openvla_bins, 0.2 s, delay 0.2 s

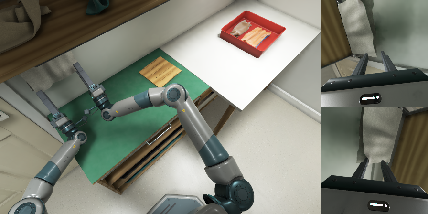R -388 -184 830, -55 -82 -16, 38 -7 -92, 50. L -539 -56 810, -55 -82 -18, -39 6 92, 50. Base. Camera 903, 0 -52 -85

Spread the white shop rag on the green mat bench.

128 128 128 128 128 128 100 127 123 125 128 128 128 99 128 128 128
